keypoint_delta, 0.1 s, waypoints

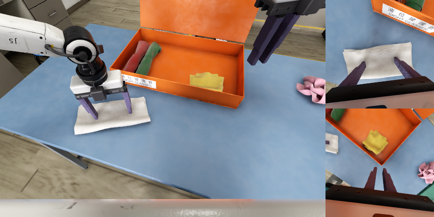R 249 248 335, 0 100 0, 97 0 26, 22. L -177 446 298, 0 100 1, 98 0 20, 108. Base. Head 0 55. Camera 460, 0 82 57, 100 0 0

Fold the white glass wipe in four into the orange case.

R500500501499500499499500499 L484503498504500502496500498 B500500500
